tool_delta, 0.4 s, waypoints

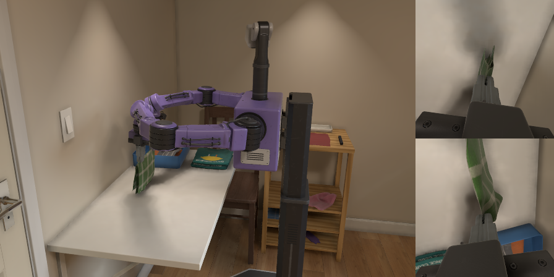R -255 577 1654, -8 100 3, -97 -9 20, 2. L -287 576 1510, -9 100 2, -97 -9 21, 2. Base. Camera 1526, 0 31 95, 100 0 0

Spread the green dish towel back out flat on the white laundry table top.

R500500500500500500498 L500500500500500500498 B500500500
